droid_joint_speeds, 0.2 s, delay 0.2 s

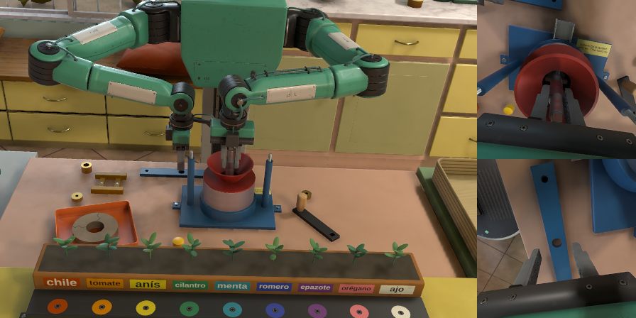R joints 89 42 -104 129 -101 79 -2, 415 -141 830, 0 0 -100, 100 0 0, 50. L joints 95 17 -93 93 95 -88 76, 569 -5 935, -1 0 -100, 0 100 0, 22. Torso joints 564. Base. Camera 1823 -74 1791, -83 6 -56, 3 100 6

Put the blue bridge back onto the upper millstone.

[-0.12, -0.02, -0.06, -0.06, -0.15, -0.06, 0.00, 0.55, -0.02, 0.01, -0.01, -0.01, -0.01, 0.02, -0.02, 0.64, 0.000, 0.000, 0.000, 0.00]
